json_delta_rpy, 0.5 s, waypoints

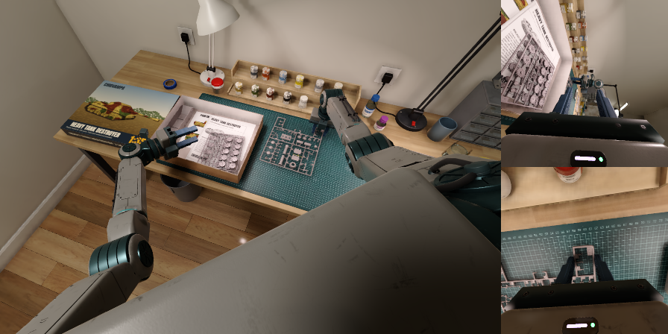R 604 -613 16, 7 -7 -100, -74 -68 0, 39. L 690 -91 182, 14 -98 -15, -4 -16 99, 45. Camera 118 -33 828, 48 -23 -85, -44 -90 0

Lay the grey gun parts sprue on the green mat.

{"right": {"position": {"x": -0.5, "y": 0.5, "z": 1.4}, "rotation": {"roll": 0.1, "pitch": 0.0, "yaw": 0.0}, "grip": 0.54}, "left": {"position": {"x": 0.3, "y": 0.0, "z": 0.0}}}
